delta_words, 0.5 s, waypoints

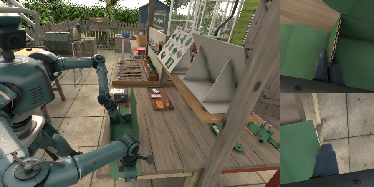R -18 638 389, 0 100 -1, 19 -1 -98, 0. L -78 626 770, 54 84 9, 17 -1 -99, 3. Base. Camera 648, 2 48 88, 100 -5 0

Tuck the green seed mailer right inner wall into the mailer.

R left 1 up 24 away 11 tipaway 8 tipleft 1 L right 2 down 10 away 1 tipaway 0 close 3 B500500500
